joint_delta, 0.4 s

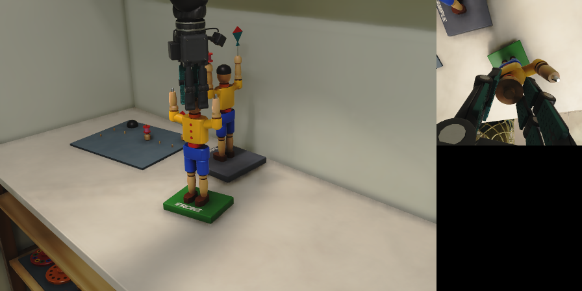R joints 162 31 -9 103 -32 -56 41, 656 -521 283, -1 0 -100, -67 -75 0, 35. Torso joints 581. Base. Camera -172 -1106 598, 78 49 -39, 52 -85 -3

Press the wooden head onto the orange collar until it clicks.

R500500499501500501499515 B500500500
